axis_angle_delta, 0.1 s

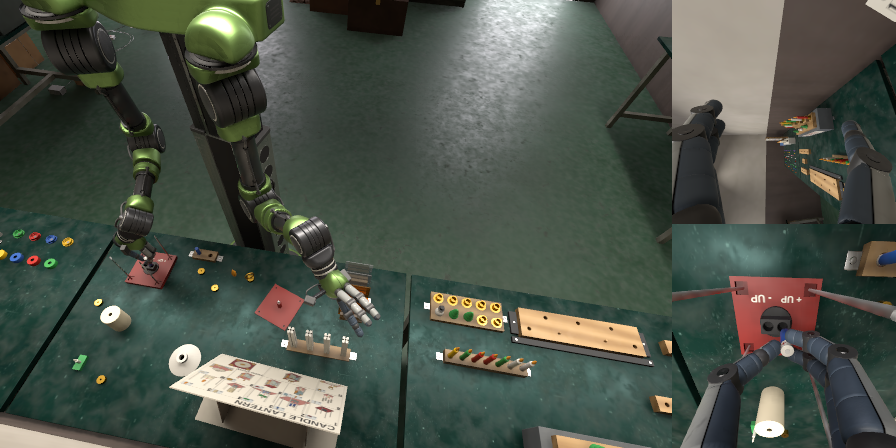R 319 -138 101, 1 0 -100, -35 94 0, 4, tips 0 -11 145, 12 10 147, -12 10 147. L 339 664 411, 49 86 -14, -8 -12 -99, 126, tips 0 75 145, 12 -74 147, -12 -74 147. Base. Camera 618 694 1176, -54 -21 -81, -40 92 3

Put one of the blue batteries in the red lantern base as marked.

right position: -0.1 -0.4 -0.2; rotation: 0.53 0.85 0.00 1.9; gripper: 0.0; thumb: 0.0 0.4 -0.2; index: 0.0 -0.3 -0.1; middle: 0.0 -0.5 -0.2
left position: 0.0 0.0 0.0
base: 0.0 0.0 0.0
